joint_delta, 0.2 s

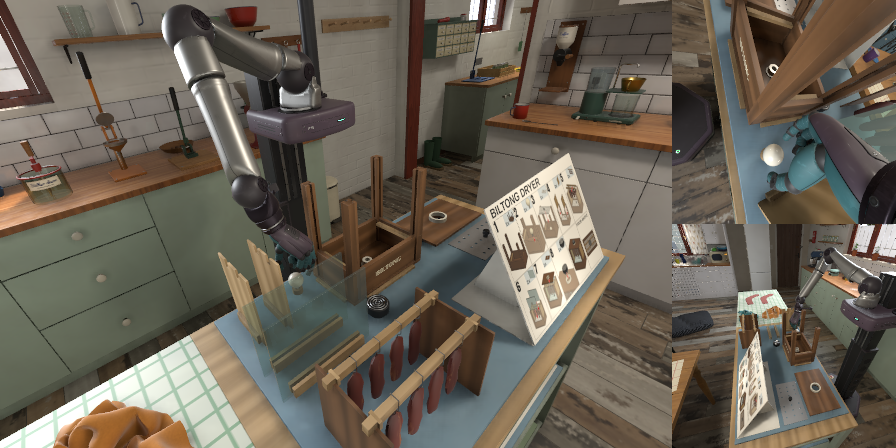R joints 73 71 28 95 -10 24 -96, 367 -281 89, -17 -16 -97, 69 69 -23, 36, tips 15 12 124, 15 83 126, 6 44 74, -10 40 66, -21 39 59. Torso joints 946. Base. Camera 956 -596 597, -68 53 -51, 65 76 -8

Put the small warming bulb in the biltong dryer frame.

R492535493478494486495488t500510500i500490500m500500500r500500500l500500500 B500500500
